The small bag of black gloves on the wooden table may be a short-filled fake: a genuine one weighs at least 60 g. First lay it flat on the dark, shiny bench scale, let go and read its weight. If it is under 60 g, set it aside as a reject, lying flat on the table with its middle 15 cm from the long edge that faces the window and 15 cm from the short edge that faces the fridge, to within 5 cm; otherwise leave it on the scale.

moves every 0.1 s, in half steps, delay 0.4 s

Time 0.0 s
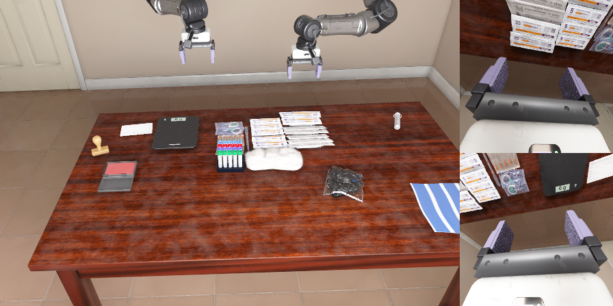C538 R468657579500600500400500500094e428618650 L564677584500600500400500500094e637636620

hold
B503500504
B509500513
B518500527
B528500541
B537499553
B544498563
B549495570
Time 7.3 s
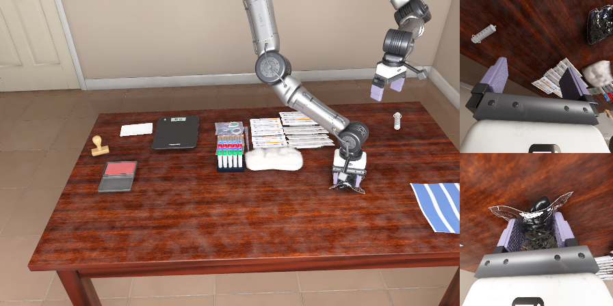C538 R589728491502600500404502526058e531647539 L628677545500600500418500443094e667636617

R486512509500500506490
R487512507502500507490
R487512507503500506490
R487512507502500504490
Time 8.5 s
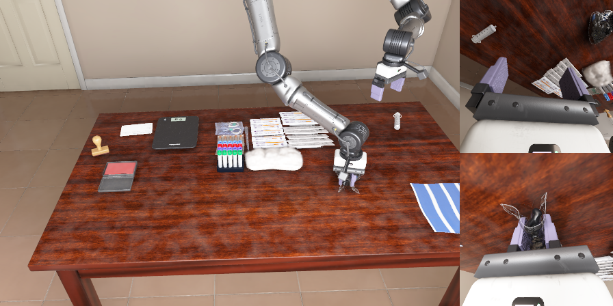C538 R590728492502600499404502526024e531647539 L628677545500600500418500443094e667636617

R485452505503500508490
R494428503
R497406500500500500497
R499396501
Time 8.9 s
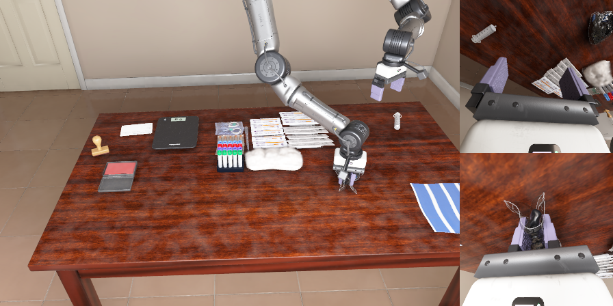C538 R589727492500600500404500526023e531646538 L628677545500600500418500443094e667636617

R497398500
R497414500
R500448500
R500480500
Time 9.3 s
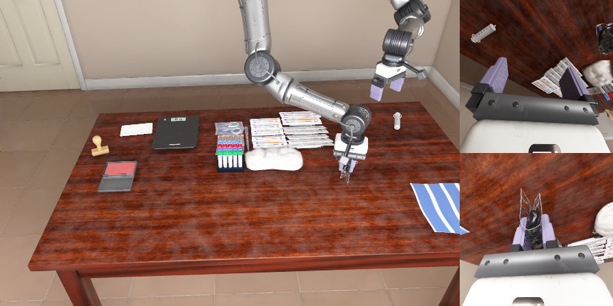C538 R587711493498600500404498526020e523646536 L628677545500600500418500443094e667636617

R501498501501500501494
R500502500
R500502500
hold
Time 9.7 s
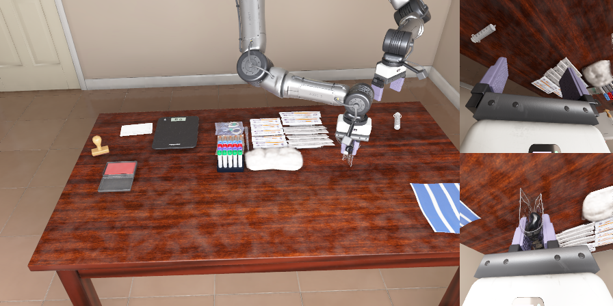C538 R587696493498600500404498526022e517643533 L628677545500600500418500443094e667636617

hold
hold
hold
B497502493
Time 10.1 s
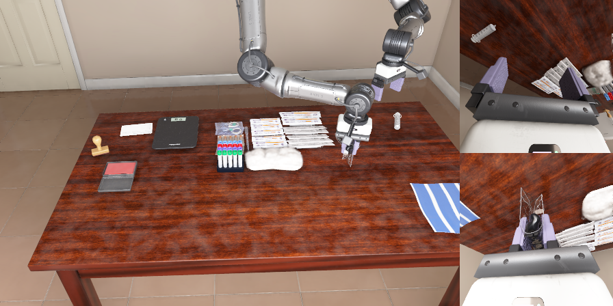C538 R587696493497600501404497526021e517643533 L628677545500600500418500443094e667636617

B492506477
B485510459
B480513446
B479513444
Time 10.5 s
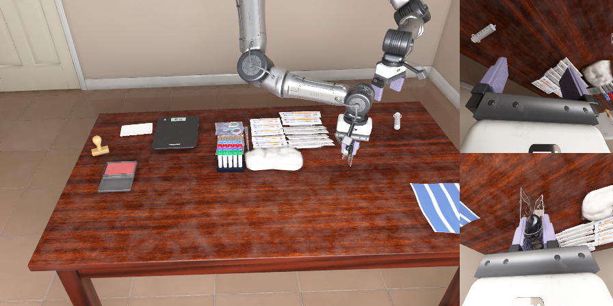C538 R587696493497600501404497526021e517643533 L628677545500600500418500443094e667636617

B482510452
B488505468
hold
hold
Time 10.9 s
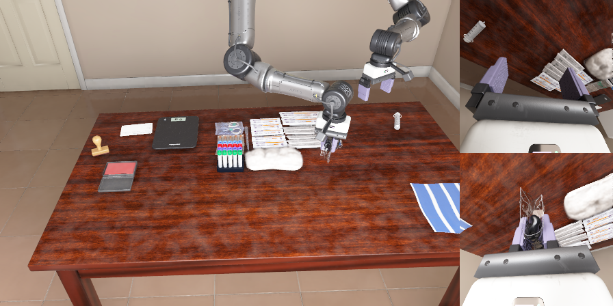C538 R572696497497600501407497536021e507643544 L618677545500600500412500452094e665636613

hold
hold
hold
hold
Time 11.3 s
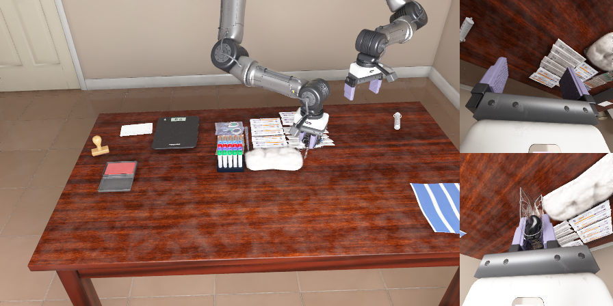C538 R557696503498600501411497545021e497643556 L608677546500600500408500461094e661636608

hold
R478500512500504500500
R452500527500508500500
R428502540500514500500
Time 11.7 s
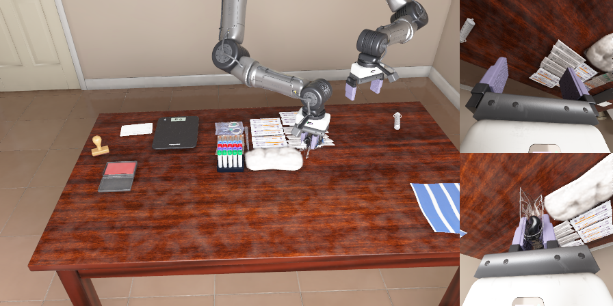C538 R558696503498600501411497545021e498643555 L608677546500600500408500461094e661636608

R419500546500518500500
R411500551500520500500
R406500552500524500500
R403500553500526500500
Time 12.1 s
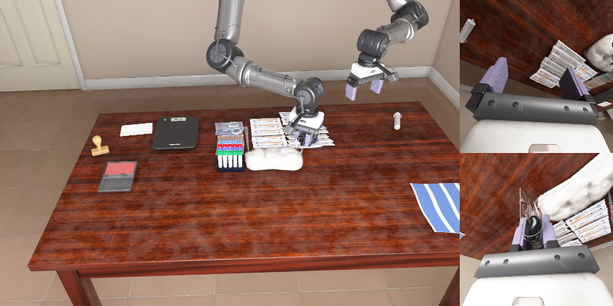C538 R552696506498600501413497548021e493644558 L609677546500600500408500461094e661636608

R405500554500528500500
R405502554500528500500e410474557
R405502554500528500500
R405500554500530500500
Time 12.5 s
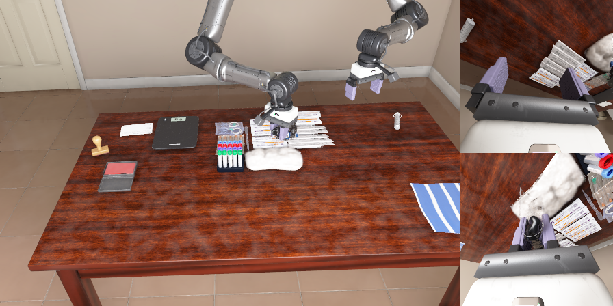C538 R535696515498600501420498560021e474645568 L609677546500600500408500461094e661636609

R405500554500532500500
R405500554500532500500
R406500552500530500500
R406500552498530499500
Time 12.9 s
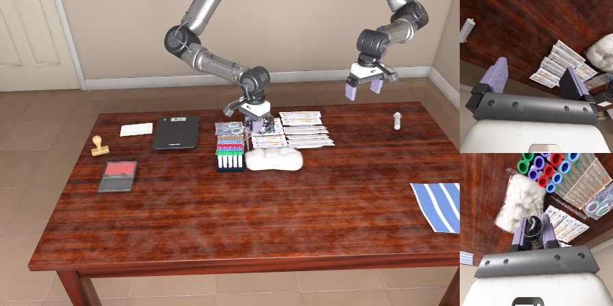C538 R515696527498600501434498575021e455640580 L609677546500600500408500461094e661636609

R405502554498530499500
R404502555500530500500
R405502554500528500500
R406504552500528500500
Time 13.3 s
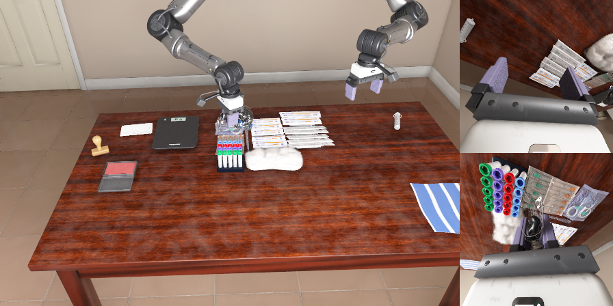C538 R493696539499600501455499589021e440630594 L608677546500600500408500461094e661636609

R405510554500526500500
R407520555500524500500e484466568
R410532552500522500500e492476561
R419550546499520502500e504498550
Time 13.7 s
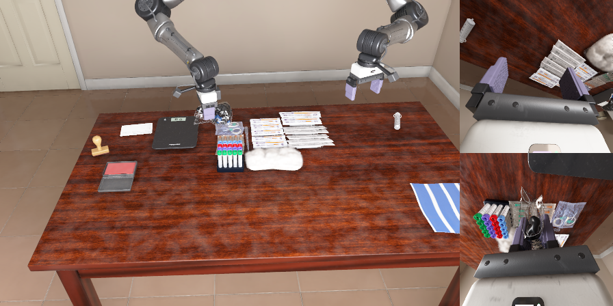C538 R473696550500600500475500597021e429618608 L609677546500600500408500461094e661636609

R432566537499518502500e514518535
R458576526
R481576512
R495566504
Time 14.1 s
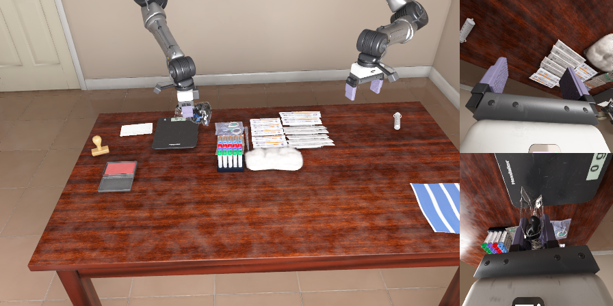C538 R453701561501600500492500600021e425611622 L608677546500600500408500461094e661636608

R500548500
R500528500
R500514500500500500540
R500508500500500500540
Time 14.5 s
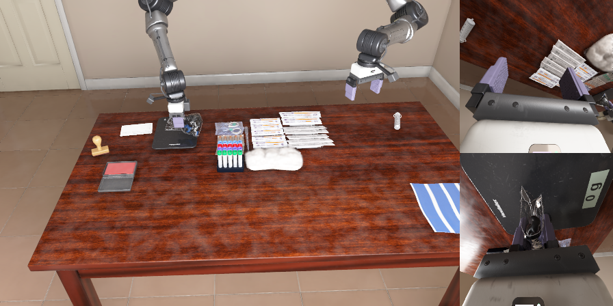C538 R445717566500600500499500600021e428617626 L609677546500600500408500461094e661636609

R502504501500500500540
R502502501502500501540
R500502500502502501540
R499502497500502500539
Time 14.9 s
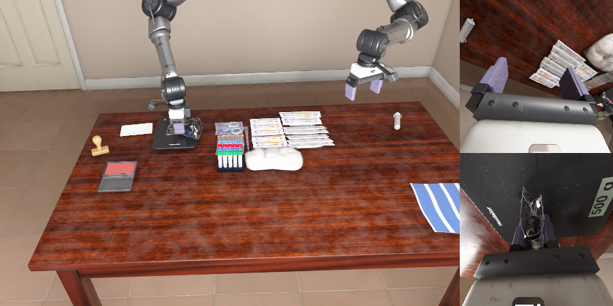C538 R445722566500600500498500600021e431622626 L608677546500600500408500461094e661636609

hold
hold
hold
hold
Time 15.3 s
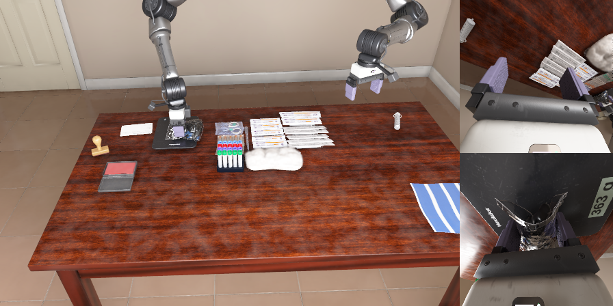C538 R445723566500600500499500600064e431622626 L609677546500600500408500461094e661636609

hold
hold
R501484498
R501464498
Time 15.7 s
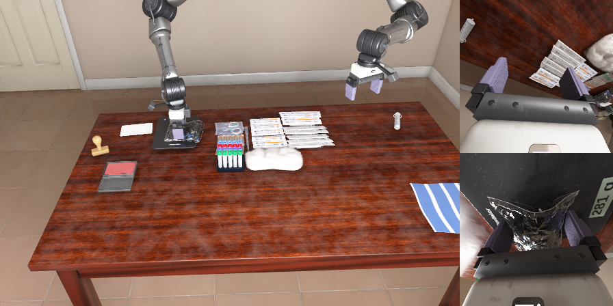C538 R445723566500600500499500600094e431622626 L609677546500600500408500461094e661636609

R498446499
R498434499e472448504
R500422500502498501500e471442505
R500418500e481454519
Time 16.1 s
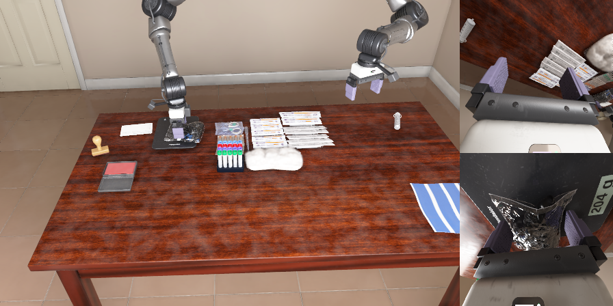C538 R445720566500600500499500600094e431621626 L609677546500600500408500461094e661636609

R502428501e495478535
R502446501e505496536
R500468500e510508530
R498486499e510512518
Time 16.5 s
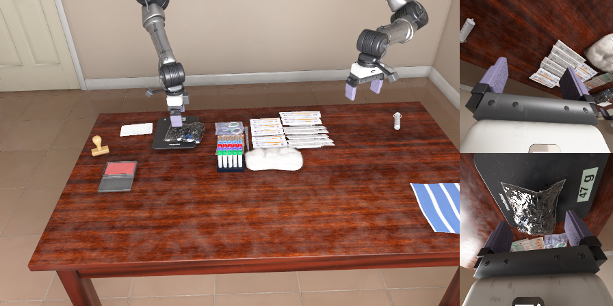C538 R445706566500600500498500600094e426611627 L608677546500600500408500461094e661636609

Re508512510
hold
hold
R500500500
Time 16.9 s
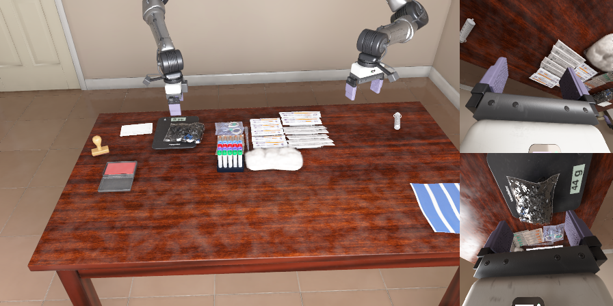C538 R445695566500600500498500600094e426609634 L609677546500600500408500461094e661636609

hold
E498499
E484496
E458490
E426482
E394475
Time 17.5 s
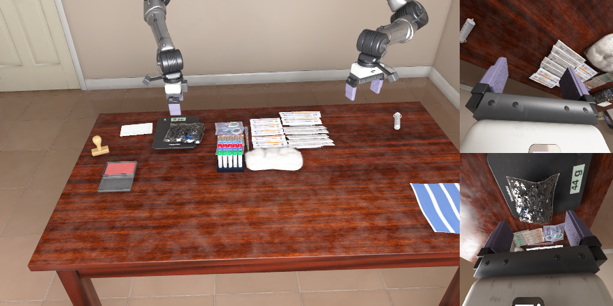C538 R445695566500600500498500600094e427610635 L609677546500600500408500461094e661636609

E368468
E350464
E341462
E343462
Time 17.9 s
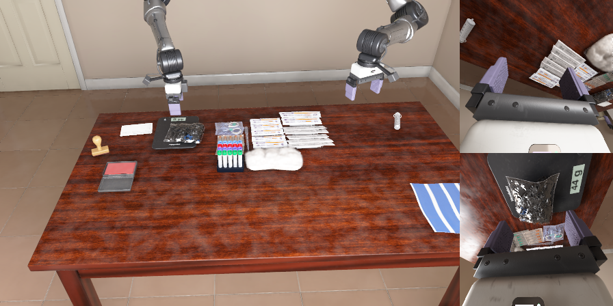C538 R445695566500600500498500600094e427610635 L609677546500600500408500461094e661636609

E354465
E375470
E404477
E438485
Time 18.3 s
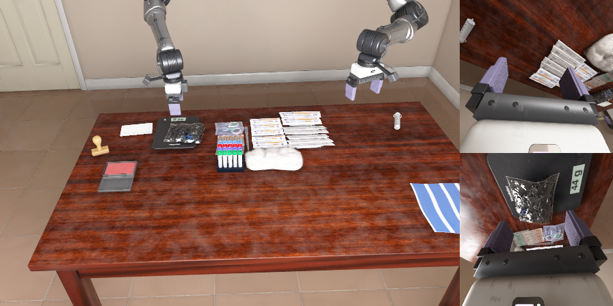C538 R445695566500600500498500600094e427610635 L609677546500600500408500461094e661636609

hold
hold
hold
hold
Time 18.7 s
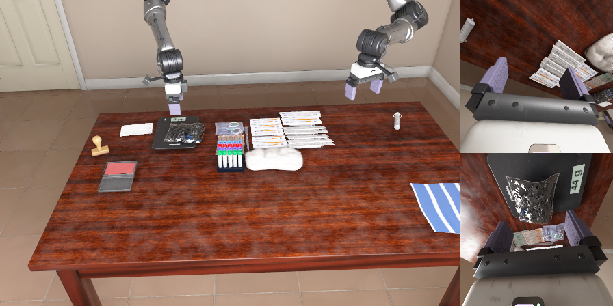C538 R445695566500600500498500600094e427610635 L609677546500600500408500461094e661636609

hold
hold
R518520495500504500500e522540509
R536544492500510500500e539570508
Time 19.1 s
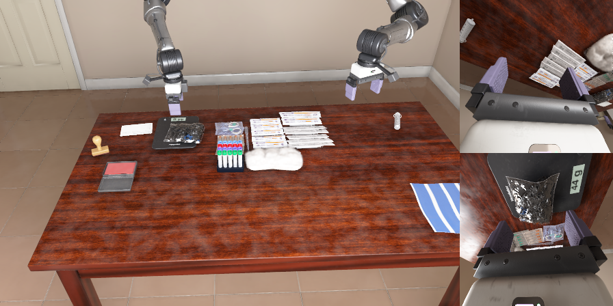C538 R445695566500600500498500600094e427610635 L609677546500600500408500461094e661636609

R552570490499516499500
R546584490499518499500
R528590493500514500500
R513584498500508500500
R503568500
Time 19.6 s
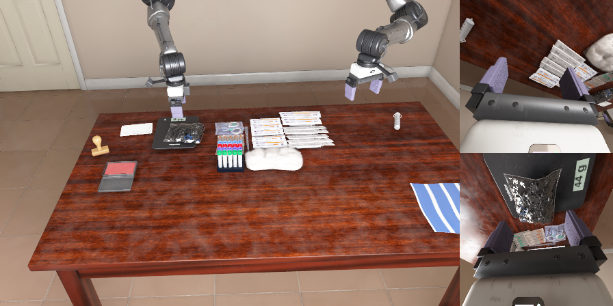C538 R449700565500600500502500600094e431618636 L608677546500600500408500461094e661636608

R500550500
R499526499
hold
R500506503500500500490
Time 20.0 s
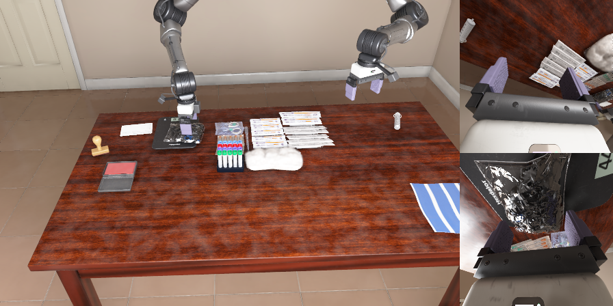C538 R455718563500600500511500599094e440632633 L609677546500600500408500461094e661636608

R500506503500500500490
R500506503500500500490
hold
R499504504501500501490
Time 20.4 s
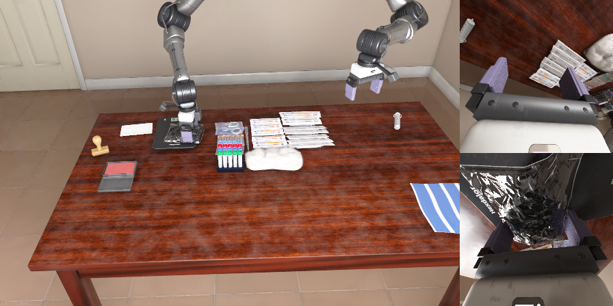C538 R455724563500600500512500599094e443635632 L608677546500600500408500461094e661636608

R499504504503500500490
R500506503501500499490
R500506503500500500490
R500504506500500500490
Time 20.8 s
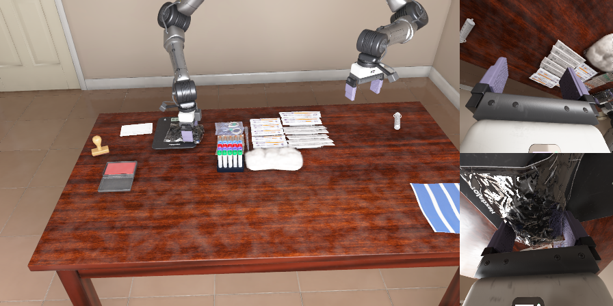C538 R455724563500600499511501599085e443635632 L608677546500600500408500461094e661636609

R500504506501500501490
R499504504501500501490
R500504503500500500490
R499504504500500500490
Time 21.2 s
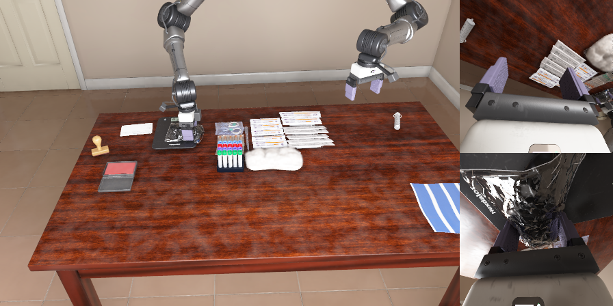C538 R455724563501600500511500599069e443635632 L608677546500600500408500461094e661636608

R499506504503500500490
R499504504503500500490
R500504503500500500490
R499504504500500500490
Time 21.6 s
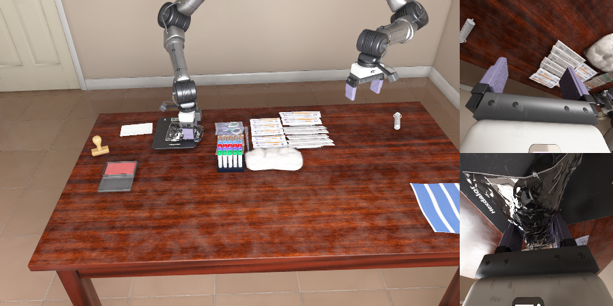C538 R455724563500600499511501599054e443635632 L608677546500600500408500461094e661636608

R499504504501500501490
R499504504501500501490
R499504504500500500490
R499504504500500500490
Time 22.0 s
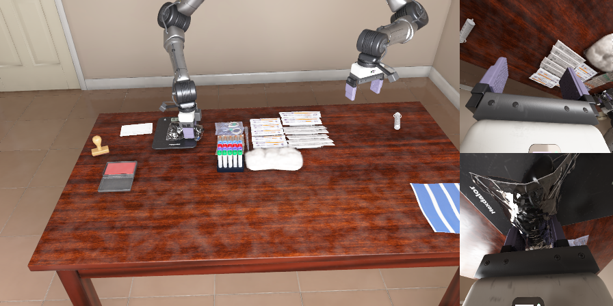C538 R455724563501600500511500599041e443635632 L608677546500600500408500461094e661636608

R499504504501502501490
R499502504503502500490
R499502504503500500490
hold
